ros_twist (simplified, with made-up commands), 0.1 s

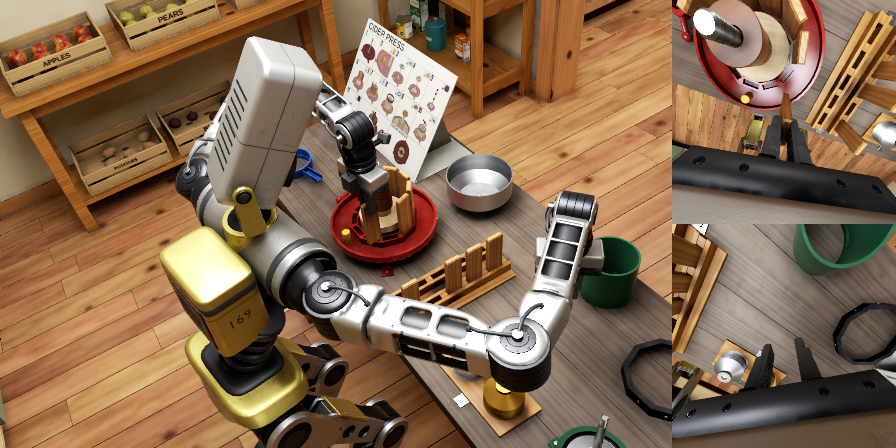R 441 -379 152, 0 1 -100, 65 -76 -1, 30. L 316 33 189, 0 -1 -100, 0 -100 1, 10. Base. Camera -253 -817 1139, 36 63 -69, 78 -61 -16

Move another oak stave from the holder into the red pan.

right_twist: {linear: {x: 0.000, y: 0.000, z: 0.000}, angular: {x: 0.00, y: 0.00, z: 0.00}}
right_gripper: {position: 0.030}
left_twist: {linear: {x: 0.053, y: 0.217, z: 0.006}, angular: {x: 0.04, y: 0.02, z: 0.20}}
left_gripper: {position: 0.000}
cmd_vel: {linear: {x: 0.000, y: 0.000}, angular: {z: 0.00}}
